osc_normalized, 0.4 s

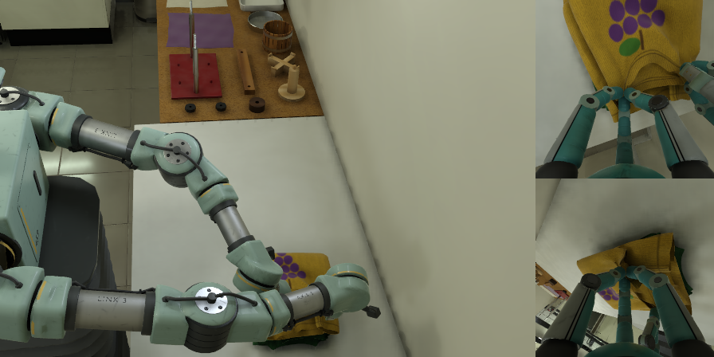R 682 -94 891, 4 46 -89, -87 -42 -26, 1, tips 0 -7 148, 8 6 148, -8 5 148. L 569 -103 887, 25 25 -93, 91 25 32, 2, tips 0 8 148, 9 -6 148, -7 -5 148. Base. Camera 369 -772 1995, 16 69 -71, 98 -16 6

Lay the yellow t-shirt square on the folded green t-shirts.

[0.005, -0.050, -0.002, -0.037, 0.006, -0.012, 0.77, 0.000, 0.000, 0.000, 0.000, 0.000, 0.000, 0.000, 0.000, 0.000, -0.001, -0.042, 0.001, -0.037, 0.000, -0.009, 0.75, 0.000, 0.000, 0.000, 0.000, 0.000, 0.000, 0.000, 0.000, 0.000, 0.000, 0.000, 0.000]
